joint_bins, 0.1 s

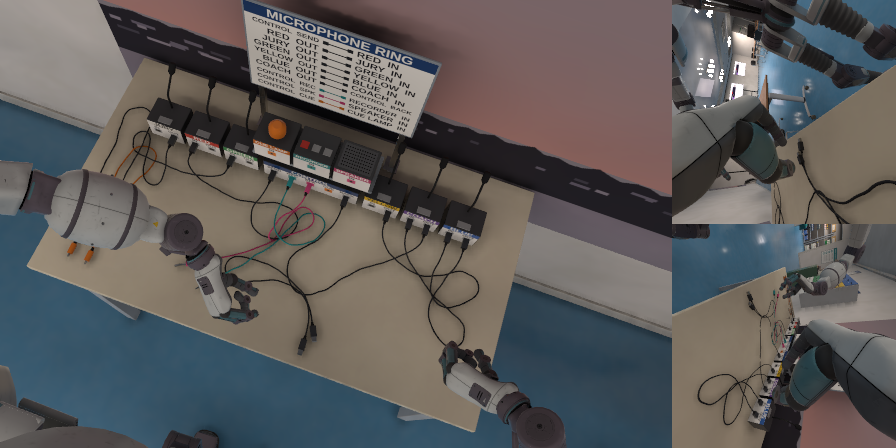R joints 63 103 -77 119 152 -29 -142, 489 -468 247, 70 6 -71, -6 100 2, 21, tips 21 29 153, 22 86 155, 9 54 93. L joints 103 46 -127 116 -30 33 26, 450 14 124, 25 -64 -73, 91 42 -5, 16, tips 21 -33 154, 23 -84 155, 9 -54 93. Torso joints 545. Base. Camera 218 -181 1477, 34 5 -94, 34 -94 7

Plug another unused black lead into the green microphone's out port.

127 132 129 131 123 141 141 45 128 128 128 128 128 128 128 128 128 128 118 129 122 128 139 127 34 128 128 128 128 128 128 128 128 128 128 128 128 128
